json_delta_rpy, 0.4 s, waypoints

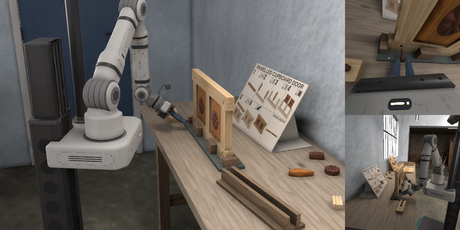R 322 344 45, 80 6 -60, 33 -88 34, 13. Base. Camera 544 -1542 739, -13 93 -33, 99 13 -2

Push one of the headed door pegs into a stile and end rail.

{"arm": {"position": {"x": 11.8, "y": 4.3, "z": -1.3}, "rotation": {"roll": 0.0, "pitch": 0.1, "yaw": 0.1}, "grip": 0.00}}
